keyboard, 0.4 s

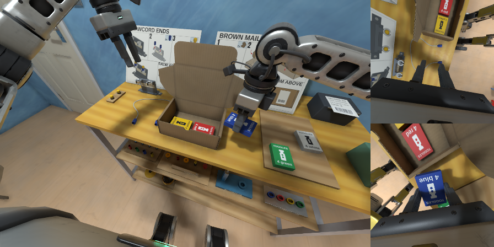R 172 280 268, 0 100 -1, 61 0 79, 55. L -171 161 434, 23 97 -8, -33 0 -94, 32. Base. Head 12 47. Camera 399, 0 73 68, 100 0 0

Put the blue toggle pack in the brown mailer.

R> a90 f4 w45 q11 x8
